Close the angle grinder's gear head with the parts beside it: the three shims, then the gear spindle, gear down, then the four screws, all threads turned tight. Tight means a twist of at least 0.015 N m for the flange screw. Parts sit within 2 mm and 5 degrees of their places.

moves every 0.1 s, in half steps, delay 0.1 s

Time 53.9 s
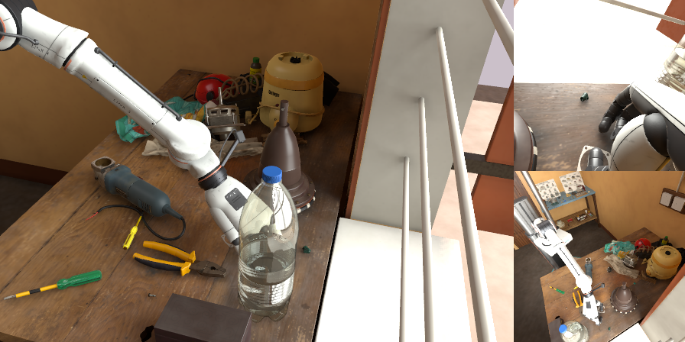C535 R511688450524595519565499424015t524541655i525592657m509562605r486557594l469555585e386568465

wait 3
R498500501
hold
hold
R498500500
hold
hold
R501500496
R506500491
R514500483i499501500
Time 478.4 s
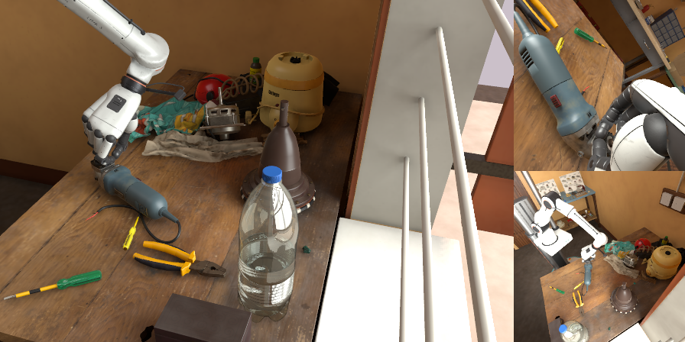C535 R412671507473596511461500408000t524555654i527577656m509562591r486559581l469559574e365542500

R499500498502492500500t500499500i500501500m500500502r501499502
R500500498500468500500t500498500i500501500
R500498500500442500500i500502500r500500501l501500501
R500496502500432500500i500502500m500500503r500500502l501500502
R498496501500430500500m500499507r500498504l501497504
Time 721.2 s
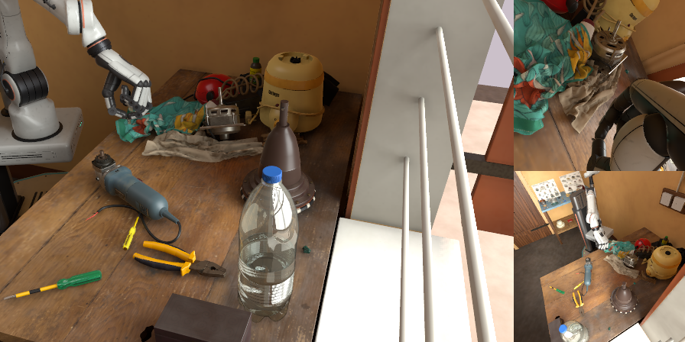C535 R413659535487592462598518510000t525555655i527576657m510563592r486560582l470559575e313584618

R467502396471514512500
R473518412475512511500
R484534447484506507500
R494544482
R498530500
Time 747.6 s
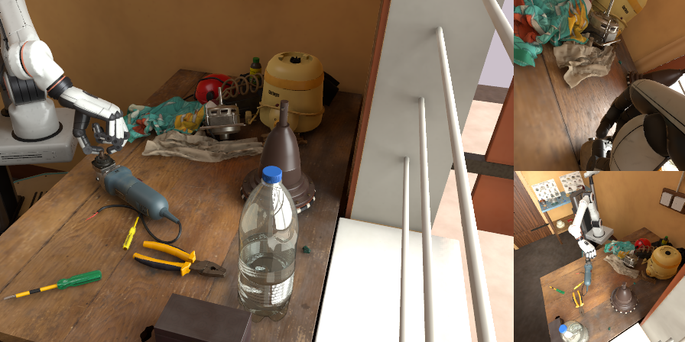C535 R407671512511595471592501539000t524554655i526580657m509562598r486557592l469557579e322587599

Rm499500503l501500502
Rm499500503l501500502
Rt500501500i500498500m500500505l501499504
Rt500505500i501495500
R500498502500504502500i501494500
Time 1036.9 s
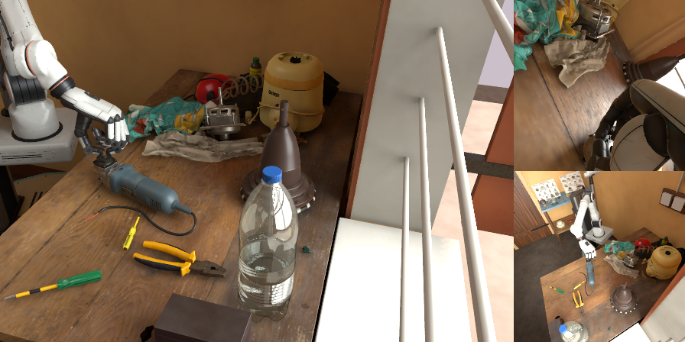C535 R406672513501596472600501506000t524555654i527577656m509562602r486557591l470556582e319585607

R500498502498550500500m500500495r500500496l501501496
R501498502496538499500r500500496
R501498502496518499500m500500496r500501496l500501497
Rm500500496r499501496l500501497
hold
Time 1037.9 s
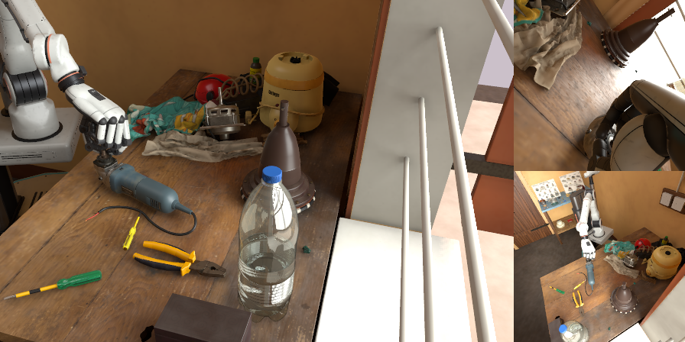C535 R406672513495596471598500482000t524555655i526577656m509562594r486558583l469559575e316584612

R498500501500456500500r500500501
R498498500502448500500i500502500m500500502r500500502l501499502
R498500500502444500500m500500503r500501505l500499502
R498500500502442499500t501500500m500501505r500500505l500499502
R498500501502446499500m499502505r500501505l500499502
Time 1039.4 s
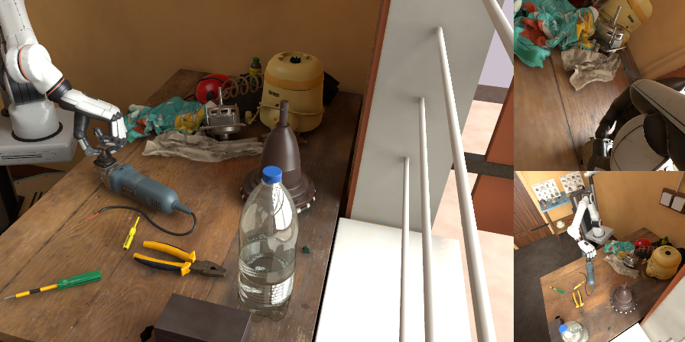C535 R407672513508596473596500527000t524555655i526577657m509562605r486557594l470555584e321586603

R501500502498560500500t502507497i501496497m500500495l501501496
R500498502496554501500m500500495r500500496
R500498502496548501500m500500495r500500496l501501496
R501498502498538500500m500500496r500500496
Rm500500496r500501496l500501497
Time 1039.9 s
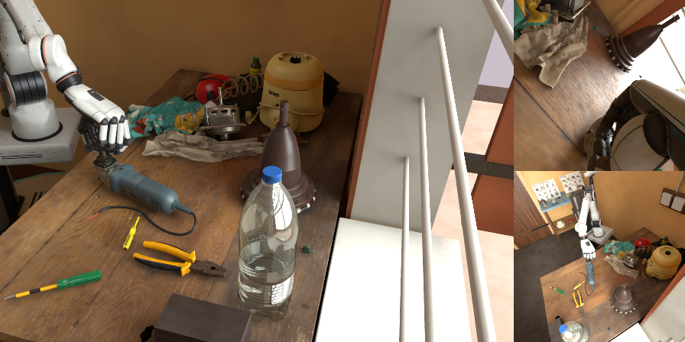C535 R406672513494596473598501480000t524556655i527577656m509562597r486557587l470557578e317584612

R500498500496504499500t501506497m500500496r500501496l500501497
Rm500500496r499501496l500501497
Rm500500496r499501496l500501497
R500500502500500500500
Rt501503499i501497499m500501499r500500499
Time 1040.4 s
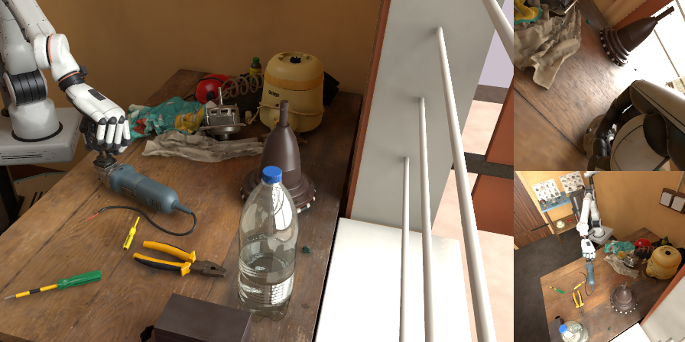C535 R406672513493596471598500478000t524556655i526577656m509562591r486558581l469559574e316584613

R500500502500498500500t500501500i500499500m500500502r500500502l500499501
R500500502500488500500t500499500i500501500
R498500501500470500500t500498500i500502500
R498500501502458500500i500502500
R498498500502450499500
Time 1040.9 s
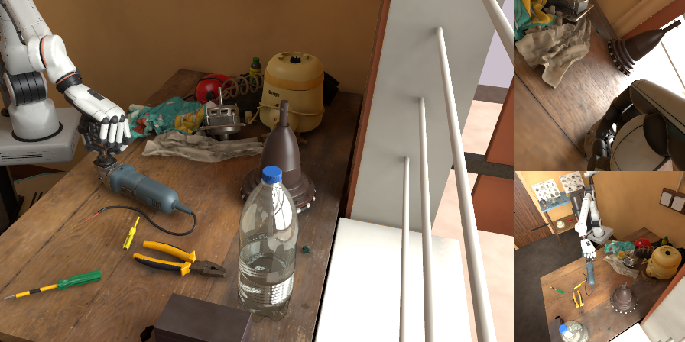C535 R406672513499596470600501498000t524554655i527579657m509562593r486558583l469558575e317585610

R498500500502442499500m500500505r500499503l501500502
R498500500502440500500i499501500m500500509r500497504
R498500500502444500500m500500509r500497505l501498507
R498500500502462499500m500500507r500500503
Rm500500503r500500503l500499506
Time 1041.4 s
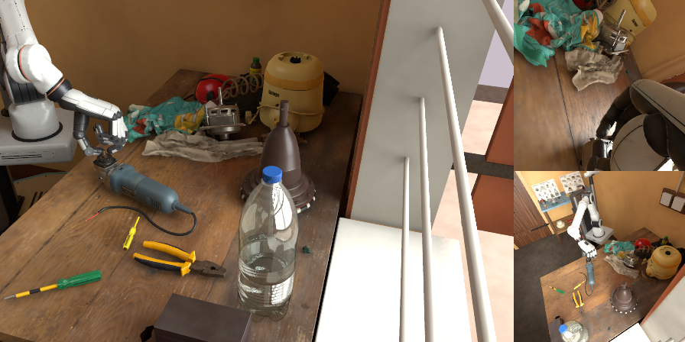C535 R407672513514595473589500546000t524554655i526581657m509561603r486555589l470556581e322587599

Rt501499500m500500502r500500503
Rr500500503
Rr500501502l501500501
hold
Rr500501501
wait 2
Rt500504500i501495500m499501501r500501501
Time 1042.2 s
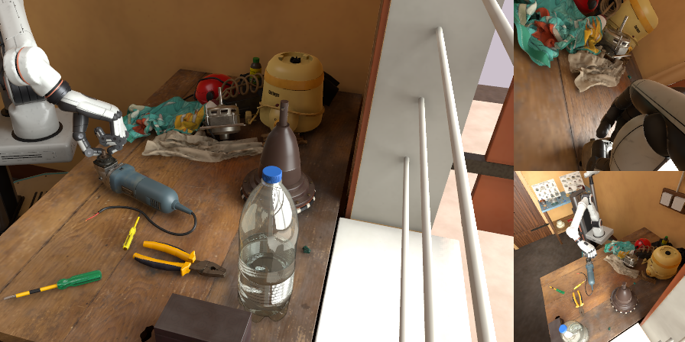C535 R407672513514596474589500546000t524553655i526581657m509561604r486556593l470556585e322587598

R500500502500506502500
R500500502500528502500t500504500i501495500
R501500502500550500500t500500499i500499499
R501500502498558500500t501503498i500497498m500500498r500500497l500500498
R501500502498560500500t501505497i500495497m500500495r500500496l501500496
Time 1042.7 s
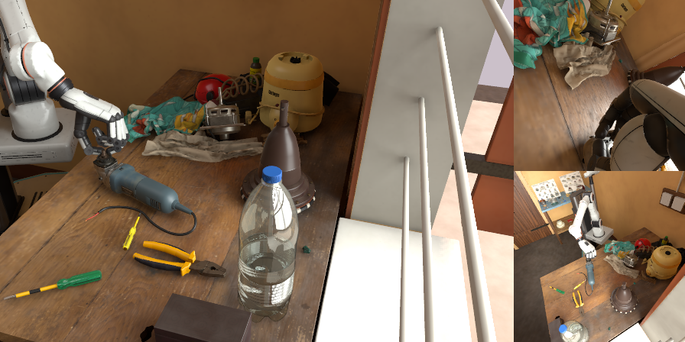C535 R407672513504596472599501516000t524555654i527577657m508562605r486557593l470556584e319585605

R500498500498556500500r500500496
R500498500496550499500t502506497m500500495r500500496l501501496
R500500500496538499500m500500496r500500496l501501496
R500498502496518499500m500500496r500500496
R500498502m500500496r499501496l500501497
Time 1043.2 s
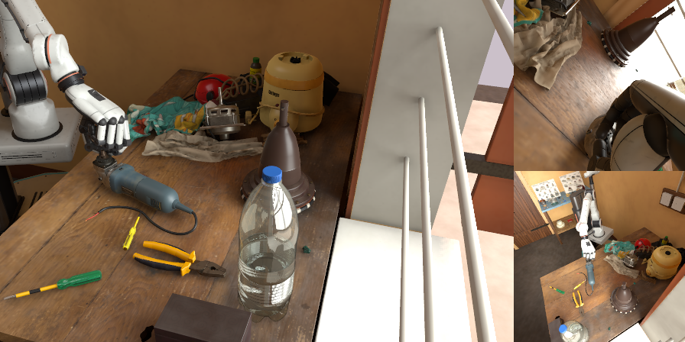C535 R406672513493596472597500477000t523555654i526577656m509562597r487557586l471557578e316584612

Rm500500496r499501496l500500497
Rm500500496r500501496l500501497
R500498502500500500500i501496498m500500496r500501497l500501497
Rt501504498i500498499m500501497r500502498
Rt501502499i500499499m500501500r500501500l500501500
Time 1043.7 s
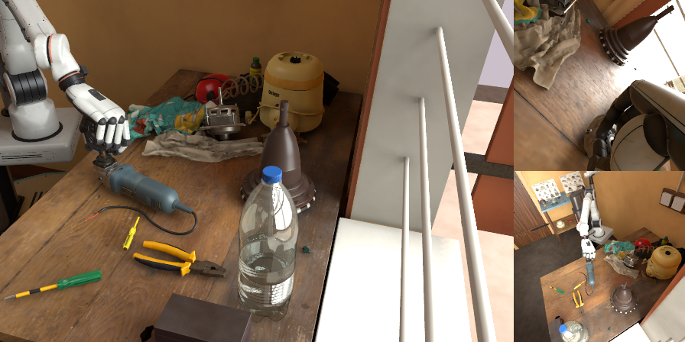C535 R406672513493596472597500477000t524555654i526577656m509562590r486558581l469558573e316584613

R500498500500498500500t500501500i500499500m500500502r500499501l500499501
R498500500500488500500t500499500i500501500
R498500501500472500500t500498500i500502500
R498500501500458500500
R498498500500450500500t500499500i500502500m500500502r500500502l501500502
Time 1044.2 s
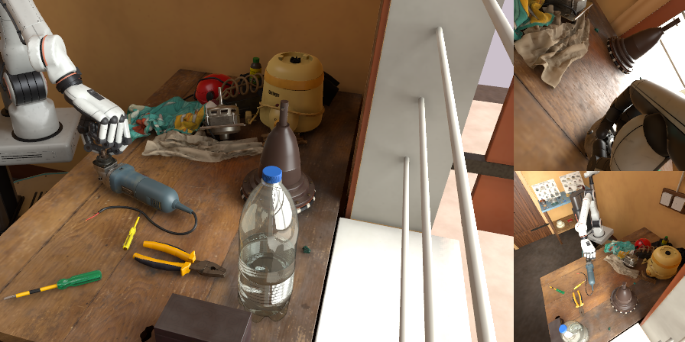C535 R406672513498595470600500496000t524553655i526579656m509562592r486557582l469557574e317585610

R498500500502444499500m500498505r500498504l501498504
R498500500502442499500m500497506r500499507l501498507
R498500500502446500500m500497506r500500506
R498500500504468501500m500500503r500500503l500500505
R500500500504490501500m500500503r500500503
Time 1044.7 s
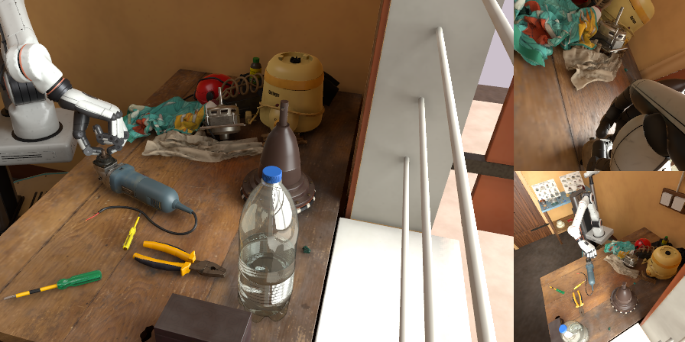C535 R407672513512595473591500542000t524553655i526580657m509559600r487556590l470555582e322587600

Rm500501503r499500503l500500502
Rl501500502
Rt501503500i500497500m500502504r500501502
R500500502500502500500t500505500i500495500
R500500502500506500500i500495500
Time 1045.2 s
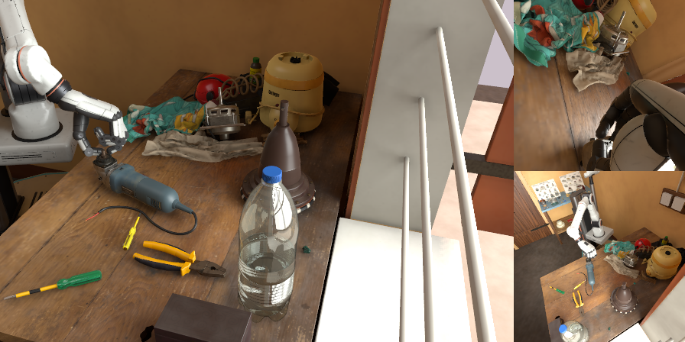C535 R407672513512596473591500542000t524555655i526578657m509561605r486557593l470555585e322587599

R500500502500526500500t500500499i500500499
R502500500500546500500t501502498i501498498m500501499r499500499l500500498
R502500500498556500500t501504497i501495497m500500496r500500496l500500496
R501498502498558500500t501505498m500499495r500500496l501500496
R501498502498552500500m500500495r500500496l501501496
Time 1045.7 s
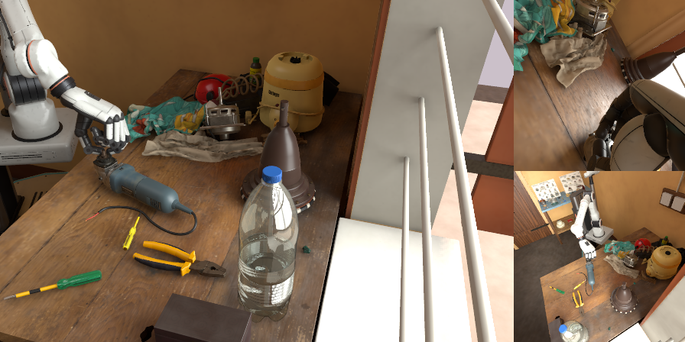C535 R406672513500596472600500502000t524555654i526577656m509561602r486557590l470556581e318585608

R500498500496548501500m500500495r500500496l501501496
R500498500496536501500i501495498m500500496r500500496
Rt502506498m500500496r500501496l500501497
Rm500500496r500501496l500501497
R500500502498500500500t502506497m500500496r499501496l500501497
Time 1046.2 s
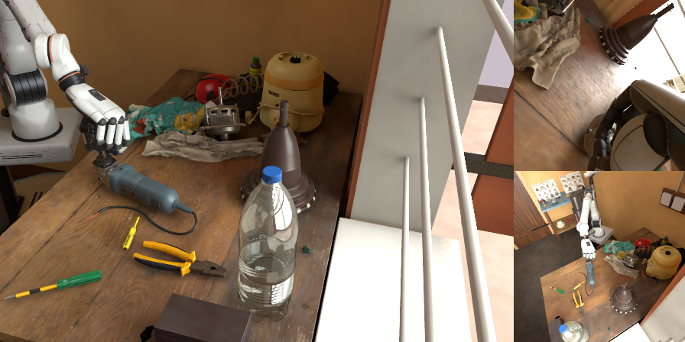C535 R406672513493596472597501476000t523555655i527577656m509561594r486557584l470557576e316584612

R500500502m500501496r499501497l500501497
hold
Rm500502498r500502498l500501498
Rt501503499i500497499m500500499r500501500l500501500
R500500500500498500500t500500501i500499500m500499501r500499501l500499501
R500500502500486500500t500499500i500501500
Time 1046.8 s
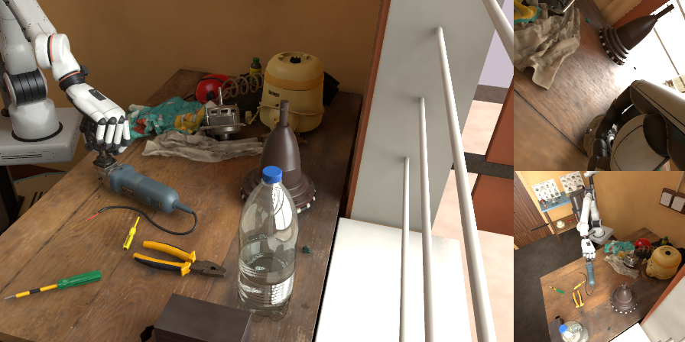C535 R406672513493596472597500477000t523555655i526577657m509562590r486558581l469559573e316584613

R498500501500468500500t500498500i500502500
R498500501500454498500i500502500l501500500
R498500500502448499500t500498500
R498500500502444499500i500501500m500500506r500499503l501498503
R498498500502442500500t501500500m500499507
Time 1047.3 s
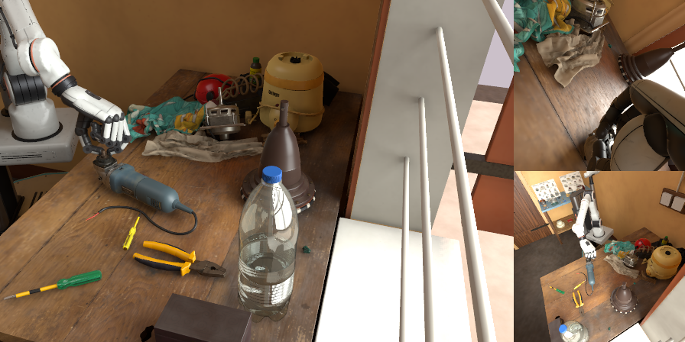C535 R406672513505595470598500519000t523553655i526579657m509562593r486557583l469557575e319585606

R498498500502448500500m500500507r500499503l501498503
R500500500502468499500r500500503l501500502
R500500500i499501500m499500503r500500503l500500502
Rm499500503r500502506l500500502
Rm500500503r500501505l500500502
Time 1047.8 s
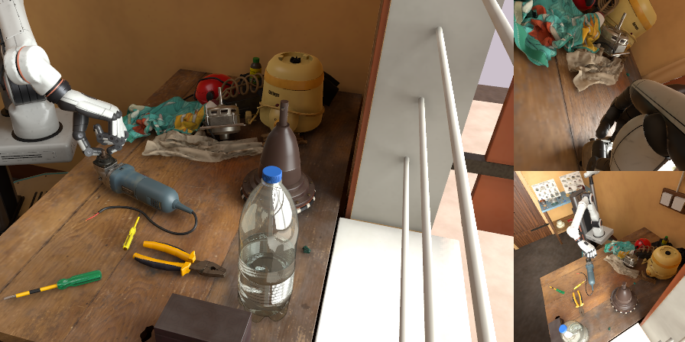C535 R407672513513595473590500543000t524553655i526580657m509561601r486557589l469556579e322587599

Rt500503500i500496500m500501504r500500505l501500506
R500500500501502502500t500505500i500495500
R500500500500508502500i501495500
R501500502500528500500t500500499i500499499
R501500502500548500500t501502498i501497498m500500499r500501498l500500498
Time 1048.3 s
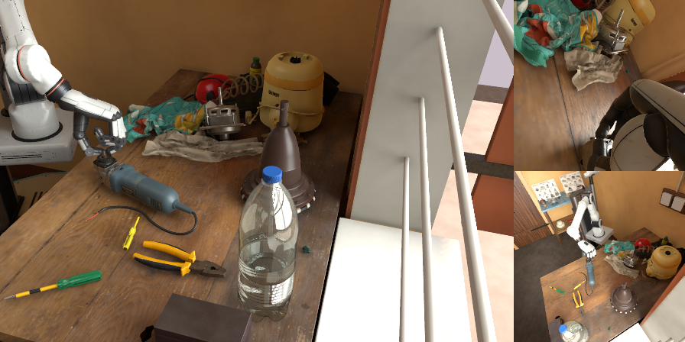C535 R407672513509596473594500533000t524556655i526578657m509562605r486557594l470555585e321586601

R502500500498556500500t501504497i501495497m500500495r500500496l501500496
R501500502498558500500t501506497i501495497r500500496
R501500502498554500500m500500495r499500496l501501496
R500500502496548501500m500500496r499500496l501501496
R500498500496536499500m500500496r500501496
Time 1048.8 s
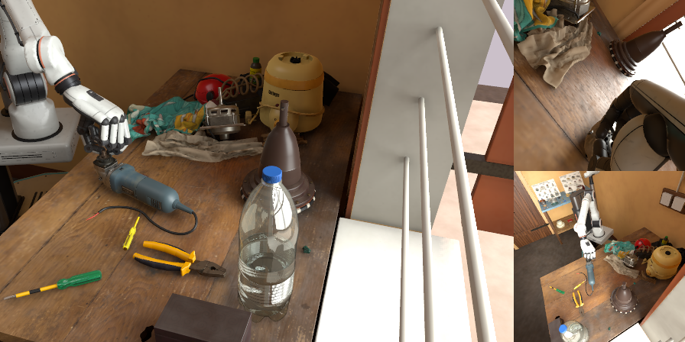C535 R406672513494596472599501483000t523555654i527577656m509562598r486557587l470556579e317584611

Rt503506497m500500496r500501496l500501497
Rm500500496r500501496l500501497
Rt502505498i500496499m500500496r500501496l500501497
Rt501504498i500497499m500501496l500501497
Rt501503499i500498500m500502498r499502498
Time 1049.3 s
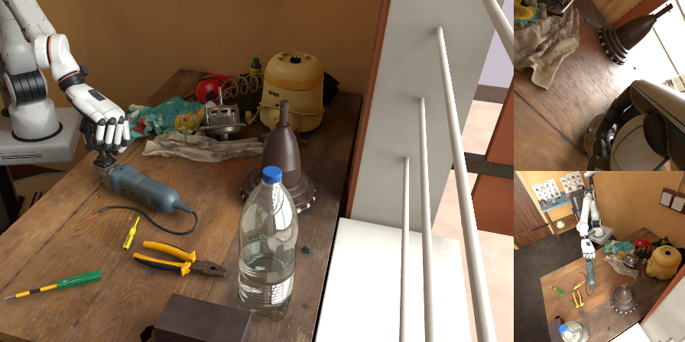C535 R406672513493596472597500476000t524555655i526577656m509562591r486558582l470558574e316584613

Rm500501500r499502500l500501500
Rt501502499i500499500m500500501r500501500l500500501
R500500502t500500499i500500499m500499501r501499501
R500500502500488502500t500499500i500501500m500499500
R498500501500470500500t500498500i500502500r500499500
R498500501500456500500
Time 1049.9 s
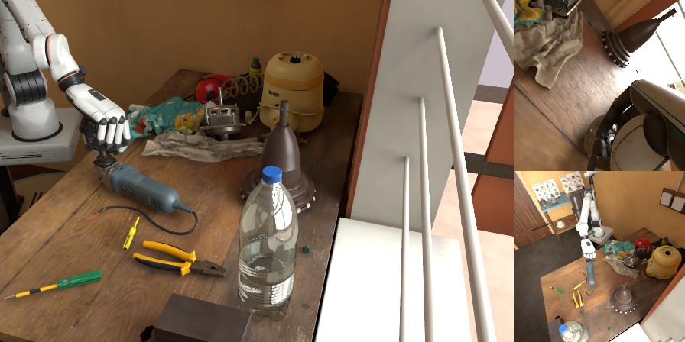C535 R406672513496596471599500487000t524555654i526578656m509562591r487558582l469558574e317584612

R498498500500448498500
R498500500502446499500m500500502r500499502l501499501
R498498500502444500500m500499508r500499503l501497504
R498500500502448500500m500499510r499501506l500499503
R498500500504470499500i499501500m499500509r499500506l500499503
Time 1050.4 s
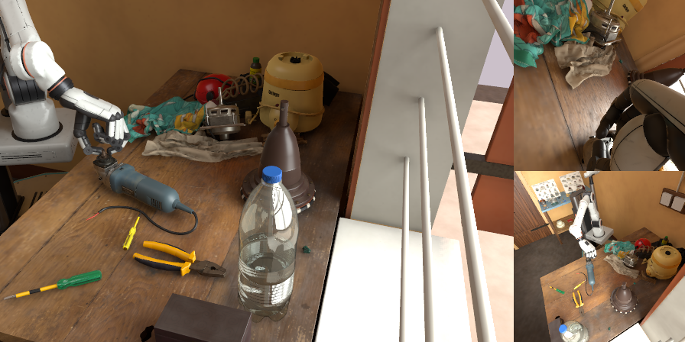C535 R407672513511595471593501537000t524554654i526579657m509561598r486558586l469556577e321586602

Ri500501500m499501506r500500505l500501505
Rm500500503r500500503
Rm500500502r500500503l501500502
Rt500503500i500497500m500500502r500499503l501499503
Rt500505500i500495500r500499503
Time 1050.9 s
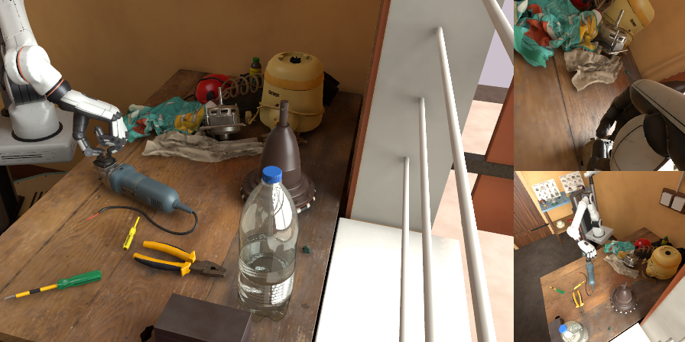C535 R407672513512596474592500540000t524554654i526580657m509561604r486557592l470556583e322587600

R500498502500508502500i500495500
R501500502500528502500t501500500i500499500
R504500501498546500500t501501498i501498498m500501499r500501498l500500499
R502500500498556500500t501504497i501496497m500500496r500500496l501500496
R501500502498556500500t501506497i501495497m500500495r500500496
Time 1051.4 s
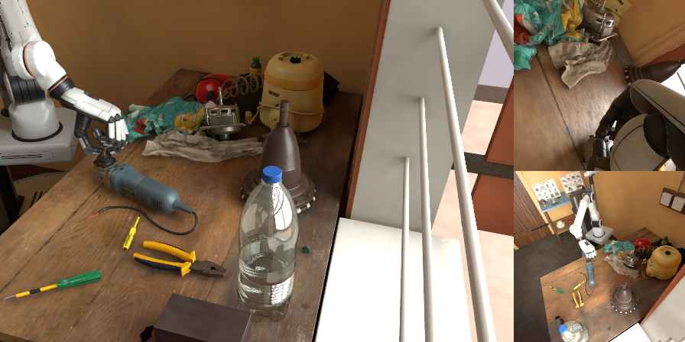C535 R406672513503596472599500511000t524555654i527577656m509562603r486557592l470556583e319585606

R501498502498552500500m500500495r500500496l501501496
R500498500496548501500m500500495r500500496l501501496
R500498500496534499500m500500496r500500496
R501498502498514500500m500500496r500501496l500501497
R500498502m500500496r500501496l500501497
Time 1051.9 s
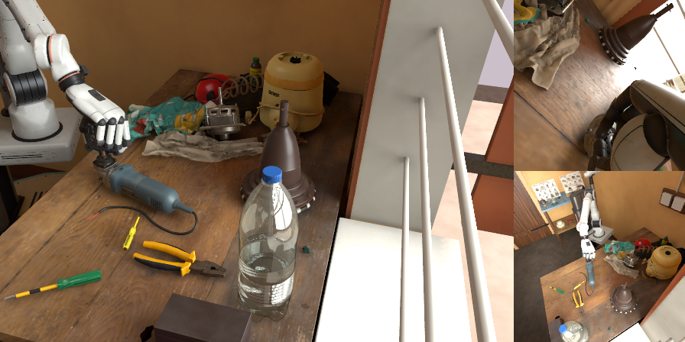C535 R406672513492596473597500475000t523555654i527577656m509562596r486557585l470557577e316584612

Rm500500496r500501496l500501497
R500498502498500500500i500496498
Rt501503499i500498499m500500499r499500500
R500498502500498500500t500499500i501500500m500500502r500500502l500500502
R498500501500484500500i500501500
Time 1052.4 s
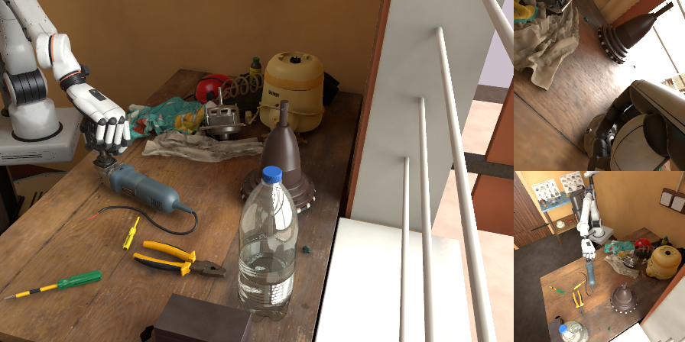C535 R406672513492596472597500475000t523555654i527577656m509562592r486558583l470558575e316584613

R498500501500468500500t500498500i500502500
R498498500500458498500
R498498500500448498500m500500503r500499503l500499502
R498500501502442500500m500500507r500499506
R498500500502442500500t501500500i499501500m500500508r499500506l500500504
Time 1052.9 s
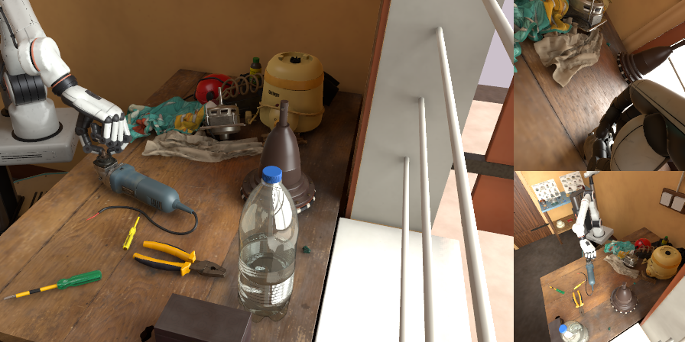C535 R406672513504595470599501517000t523554654i527579656m509561597r487557587l469557578e319585606

R498500500502448499500m500500503r499501505l500500504
R498500500504468499500m500500503r500500503l500500502
Rm500500503r500500503l500500502
Rl500500502
Rm499501503
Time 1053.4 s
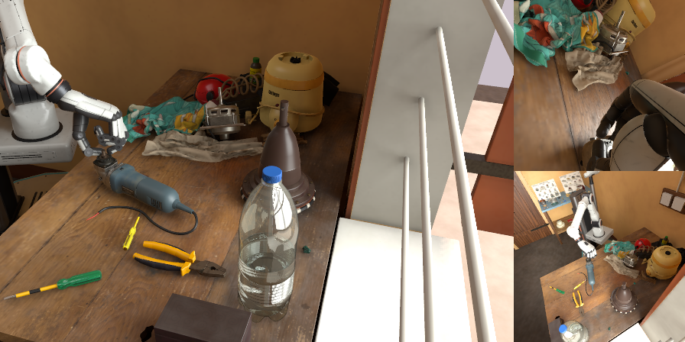C535 R407672513512596474591500541000t524554655i526581656m509561604r486557594l469557582e322587599

Rt500503500i500497500l501498503
R500500502500502500500t500505500i500495500
R500500502500508500500i501495500l501499501
R501500502500528500500t500499500i501495500
R502500500498548501500t500501499i500498499m500500499r500500499
R502500500498558501500t501504497i500497497m500500496r500500496l500501497
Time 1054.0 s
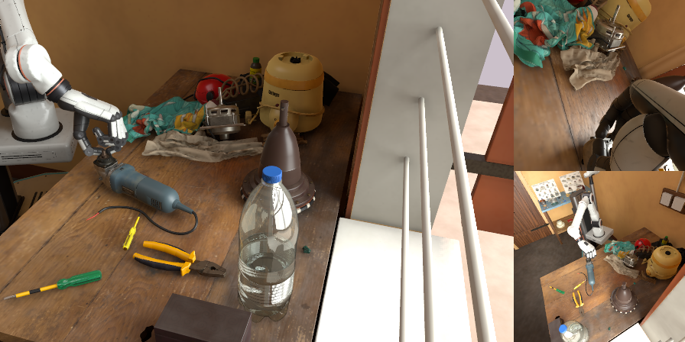C535 R406672513508596473596500527000t524555655i527577657m509562605r486557594l470556585e320586604

R501500502498558500500t502507497i501496497m500500495l501501496
R501500502498552500500m500500495r500500496l501501496
R500500500496546499500m500500495r500500496l501501497
R500500500496534499500t501505497i500495497m500500496r500500496l501501497
R501500502498516500500m500500496r500501496l500501497
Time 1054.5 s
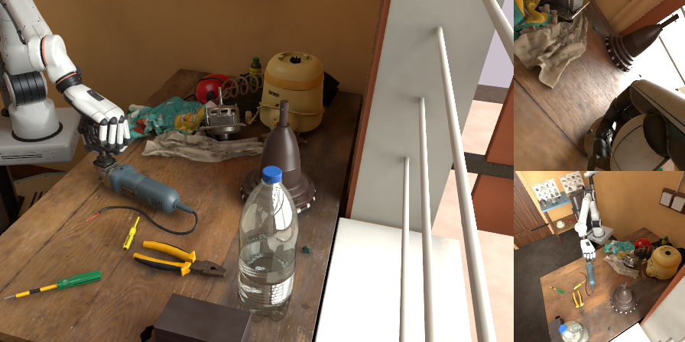C535 R406672513494596473598500478000t524556655i527577656m509562598r486557588l470557579e316584612

Rm500500496r500501496l500501497
Ri501495498m500500496r500501496l500501497
Rm500500496r500501496l500501497
Rt501503499i500497499m500500499r500500499l500500499
R500498500498498500500t499500500i499500500m500500502r500499502l500499502
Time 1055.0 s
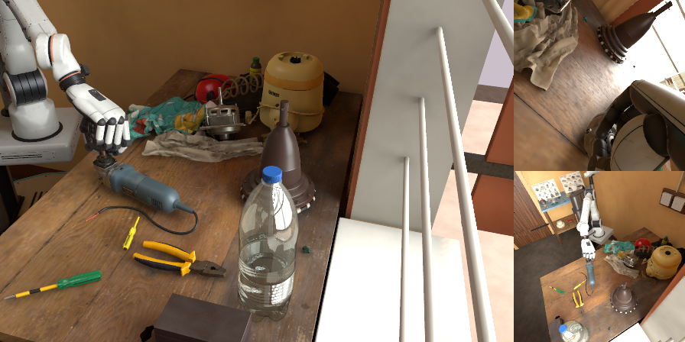C535 R406672513493596472597500474000t523555654i526577656m509562591r486559582l469559574e316584613

R498500501500486500500t500499500i500501500
R498500501500470500500t500498500i500502500m500500502r500500502
R498500501500458500500
R498498500500450500500t500499500m500500501
R500498500502444500500m500500503r500500503l500500502
